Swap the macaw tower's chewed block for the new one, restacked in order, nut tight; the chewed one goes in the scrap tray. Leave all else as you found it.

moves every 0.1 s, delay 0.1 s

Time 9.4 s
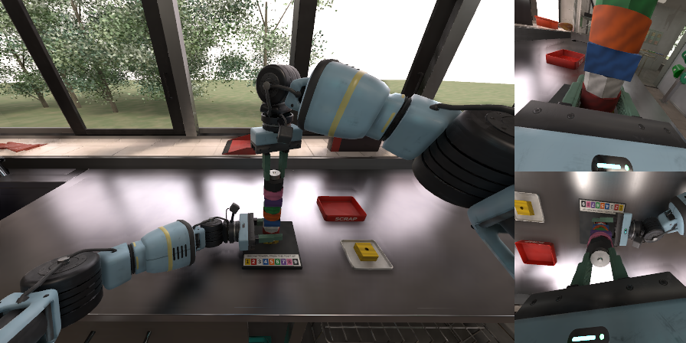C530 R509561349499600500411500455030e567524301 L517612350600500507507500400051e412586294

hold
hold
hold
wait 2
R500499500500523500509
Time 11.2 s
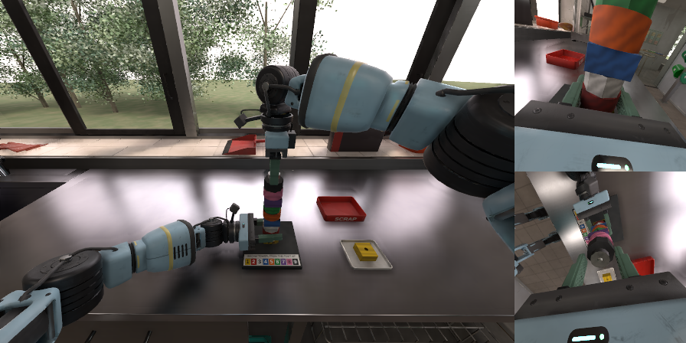C530 R509562349499600500525500597050e566518298 L517613350600500507507500400051e413586294

R500499500501555500500e498492497
R500500500500555500500
R500500500500554500500
R500498501500555500500e497489494
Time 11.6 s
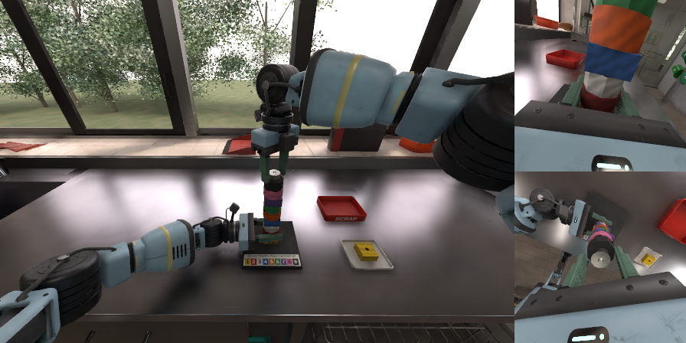C530 R509561348499600500588501547050e566514296 L517612350600500507507500400051e412585294

R500500500500555500500
R500500500500555500500
R500501500500555499500
R500500500500554499500
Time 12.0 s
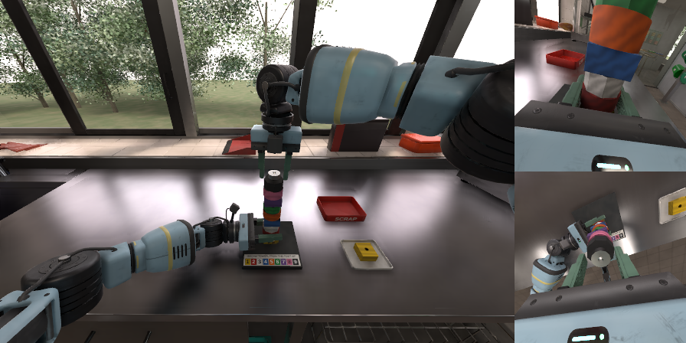C530 R509561349499600500597501476050e565511295 L517613350600500507507500400051e412586294

R500500499500554500500
R500499500500555500500e495490493
R501500500500555500500
R500500500500555500500
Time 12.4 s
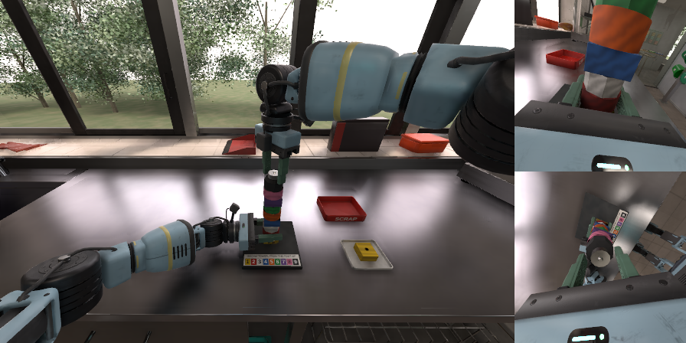C530 R509561349499600500547500412050e562508293 L517612350600500507507500400051e412586294

R500500500500550500460
R500499500500531500460
R500500500500511500460
R500500500500502500469
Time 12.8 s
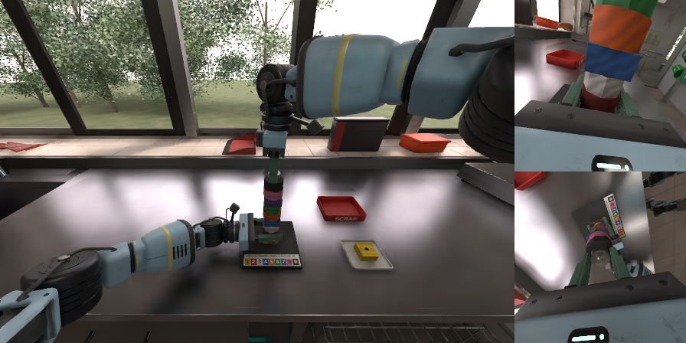C530 R509561349499600500481500402032e561505291 L517612350600500507507500400051e412585294

R500500500500496500500
R500500500500476500500
R500500500500456500500
R500500500500447500500
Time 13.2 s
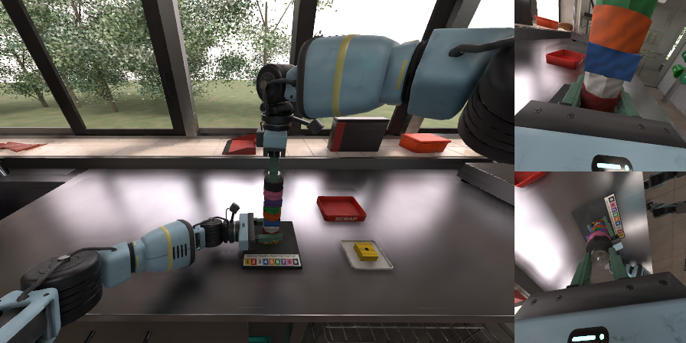C530 R509561349499600500495500400031e561505291 L517612350600500507507500400051e412585294

R500500500500445500500e504506504
R500500500500445500500
R500500501500446500500
R500500501500445500500
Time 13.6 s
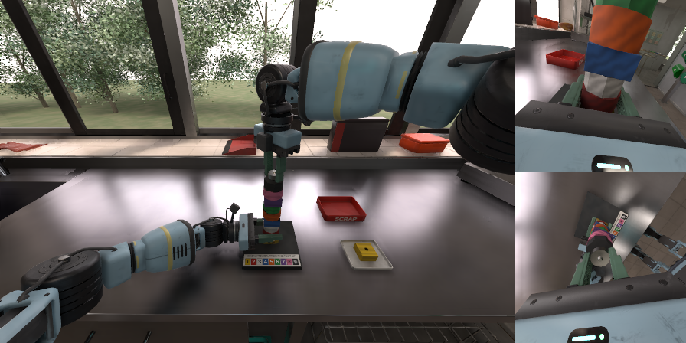C530 R509561349499600500569501428031e563509293 L517613350600500507507500400051e412586294

R500500501500445500500
R500500501500445500500
R500500501500446500500
R500500501500446500500
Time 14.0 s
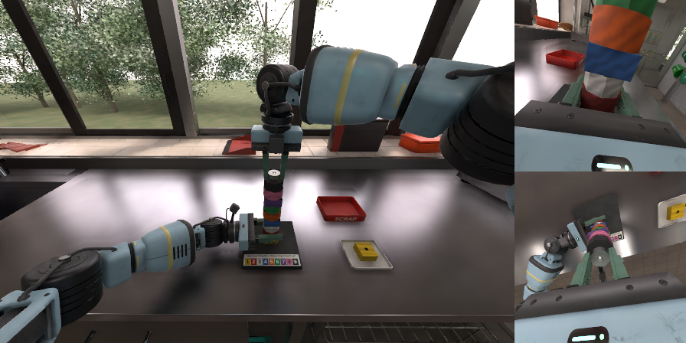C530 R509561349499600500600501503031e565513296 L517613350600500507507500400051e412586294

R500500501499445500500e501506502
R499500501499445500500
R499500501500445500500
R499500501500445501500
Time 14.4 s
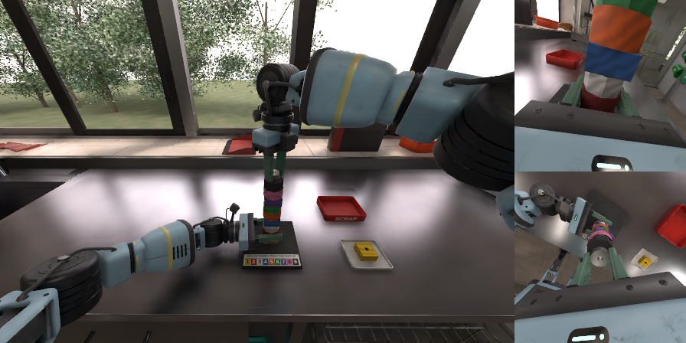C530 R509560349500600500565500576031e566515297 L517612350600500507507500400051e412585294

R499500500500446501500
R499500500499445501500
R499500500499445500500e500504502
R499500500499445500500
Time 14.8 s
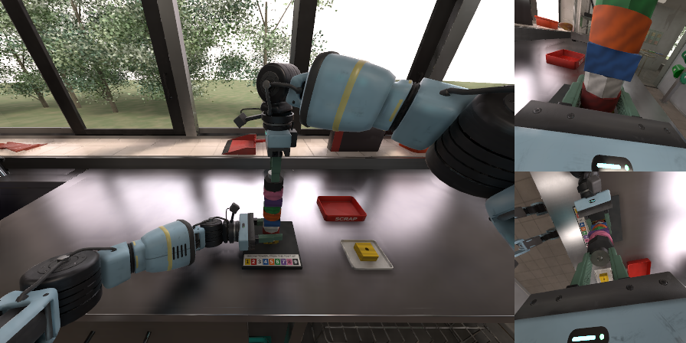C530 R509560349499600500477499597031e567519299 L517612350600500507507500400051e412585294

R499501500499445500500
R499501499499445500500
R500501499499445500500
R500501499499445500500
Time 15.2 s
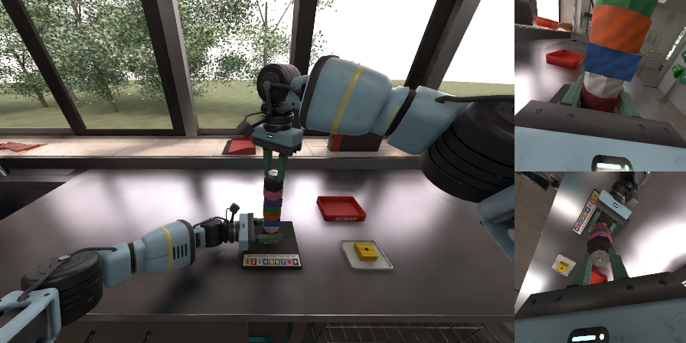C530 R509561349499600501418499557031e567521300 L517613350600500507507500400051e412586294

R500501499499445500500
R500501499499445500500
R500501499499449499500e499502500
R501501499500468499500
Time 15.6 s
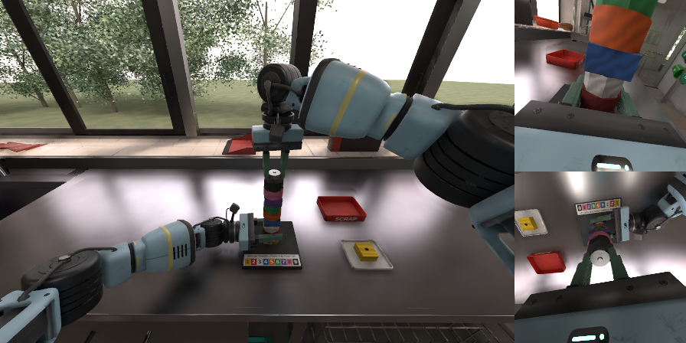C530 R509560349499600500405499468031e567524300 L517613350600500507507500400051e412586294

R501501499500489500510
hold
hold
hold
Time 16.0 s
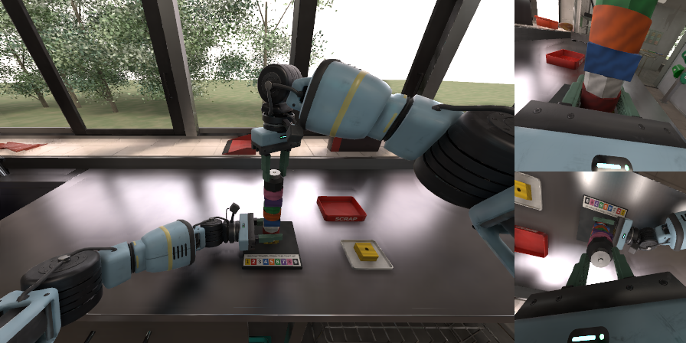C530 R510561349498600500413499451041e568524301 L517612350600500507507500400051e412585294

hold
hold
R500499500500523499509
R500499500500546499500
R499500500500554500500
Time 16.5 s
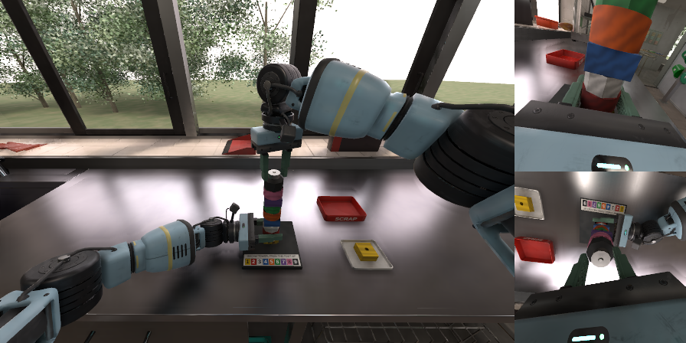C530 R509560349500600500404500473050e568524300 L517612350600500507507500400051e412586294

R500501500500555501500
R500500500500555500500e500493497
R500499500500555500500
R499499500500555500500
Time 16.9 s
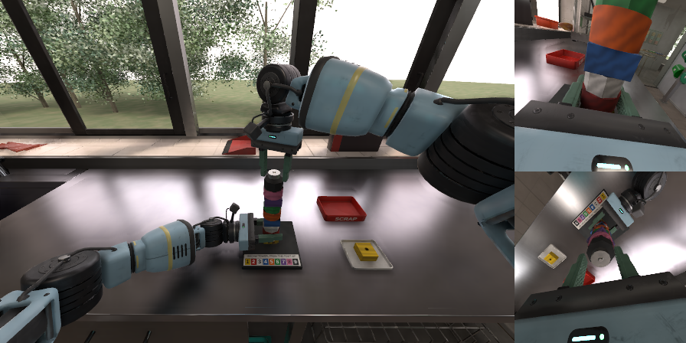C530 R509560349499600500422499562050e567521299 L517613350600500507507500400051e412586294

R500501500500554500500
R500500500500554500500
R501500500500555500500e499492498
R500500500500555500500
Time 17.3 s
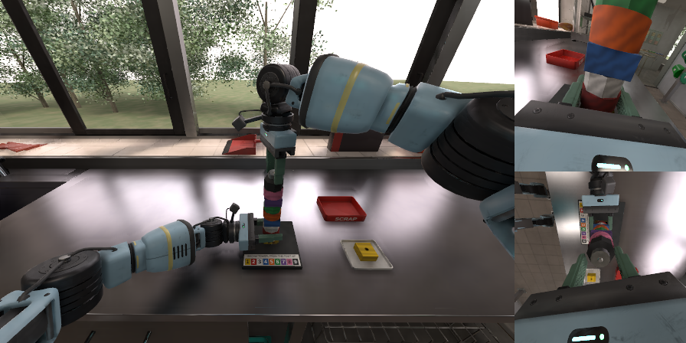C530 R509561349499600500493500600050e567519299 L517613350600500507507500400051e412586294

R500500500501555500500
R500501500500555499500
R500499500500555500500
R500500500500554500500e498492496
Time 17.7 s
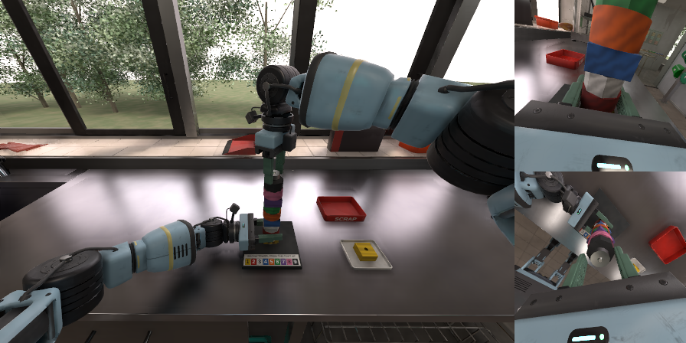C530 R509561349499600500562501579050e566517298 L517613350600500507507500400051e413586294

R500500500500554500500
R499499500500555500500
R500498500501555500500
R500501500500555499500e496490494
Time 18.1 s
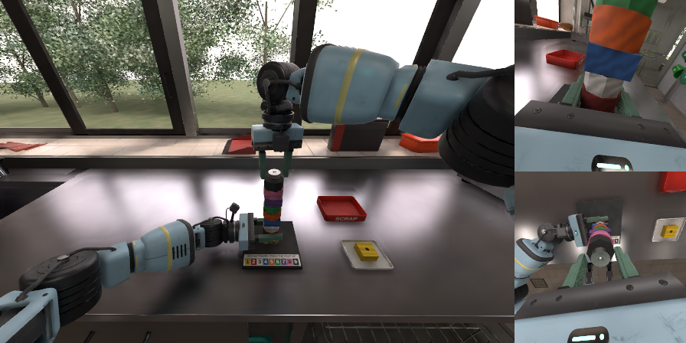C530 R509560348499600500600501496050e566512295 L517612350600500507507500400051e412585294

R500500500500554500500
R499499500500554500500
R500501500500555500500
R500500500500555500500
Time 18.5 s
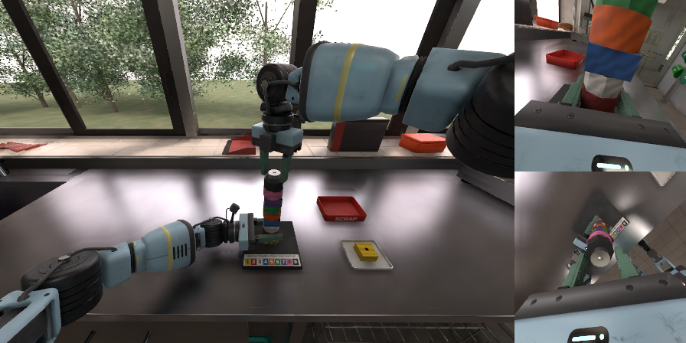C530 R509561349499600500564501424050e564509293 L517613350600500507507500400051e412586294

R500500500500554500500
R500499500500555500500e492489493
R500500500500551500460
R500499500500531500460
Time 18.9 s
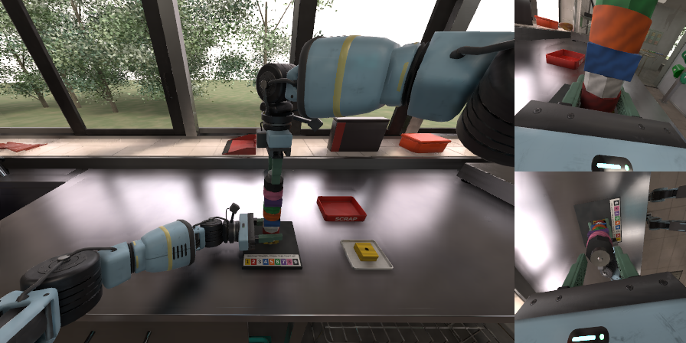C530 R509560349499600500498500400049e562506291 L517612350600500507507500400051e412585294

R500500500500511500460
R500500500500502500468
R500500500500496500500
R500500500500476500500
